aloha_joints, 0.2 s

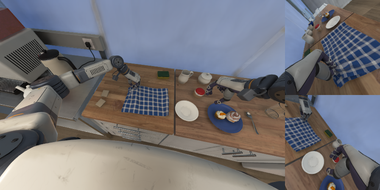R joints 125 86 -120 138 -104 59 -148, 415 -269 218, 0 0 -100, 91 41 0, 36, tips 15 21 124, 24 72 125, 6 72 125, -10 40 66, -22 40 59. L joints 60 43 -71 88 96 -64 -52, 542 146 46, 0 3 -100, -5 100 3, 0, tips 15 -36 123, 24 -47 125, 6 -46 124, -10 -43 56, -22 -42 51. Torso joints 759. Base. Camera 120 13 589, 56 10 -83, 17 -98 0
[1.055, 0.746, -1.234, 1.528, 1.674, -1.119, -0.914, 0.00, 0.015, -0.036, 0.123, 0.024, -0.047, 0.125, 0.006, -0.046, 0.124, -0.010, -0.043, 0.056, -0.022, -0.042, 0.051, 2.177, 1.495, -2.099, 2.400, -1.808, 1.026, -2.581, 0.37, 0.015, 0.021, 0.124, 0.024, 0.072, 0.125, 0.006, 0.072, 0.125, -0.010, 0.040, 0.066, -0.022, 0.040, 0.059, 0.759, 0.000, 0.000, 0.000]

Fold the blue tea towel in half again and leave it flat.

[1.103, 0.712, -1.281, 1.531, 1.586, -1.167, -0.829, 0.00, 0.019, -0.067, 0.109, 0.018, -0.032, 0.117, 0.004, -0.034, 0.116, -0.010, -0.043, 0.056, -0.021, -0.041, 0.051, 2.177, 1.496, -2.099, 2.400, -1.808, 1.026, -2.581, 0.37, 0.015, 0.021, 0.124, 0.024, 0.073, 0.125, 0.006, 0.073, 0.125, -0.010, 0.040, 0.066, -0.022, 0.040, 0.059, 0.759, 0.000, 0.000, 0.000]
